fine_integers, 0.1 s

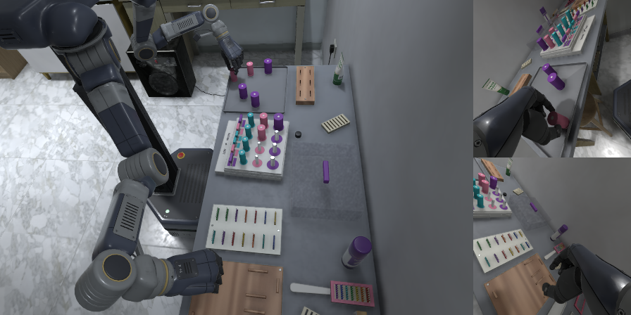R 372 -632 247, 0 0 -100, 92 40 0, 17, tips 15 24 124, 15 69 126, 6 44 74, -10 40 66, -21 39 60. L 313 252 60, 0 0 -100, -71 70 0, 15, tips 15 -25 124, 15 -68 126, 7 -44 74, -10 -40 66, -21 -39 59. Base. Camera 529 -756 881, -15 55 -82, 99 9 -12
37177,-63176,24672,-17147,-26280,21,1744,1453,2389,12421,1504,6902,12555,639,4363,7397,-997,4020,6634,-2144,3913,5972,31294,25231,6037,-12087,28961,-21,1533,1493,-2540,12423,1496,-6774,12570,654,-4374,7427,-1026,-4023,6582,-2117,-3878,5948,0,0,0

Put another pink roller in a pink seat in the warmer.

37178,-63161,24691,-17147,-26280,19,1734,1462,2397,12422,1479,6935,12557,628,4381,7312,-999,4022,6649,-2130,3918,5967,31293,25234,6042,-12088,28963,-20,0,1488,-2827,12421,1494,-6191,12526,648,-4396,7404,-1032,-4017,6570,-2099,-3957,5895,-2,4,-1
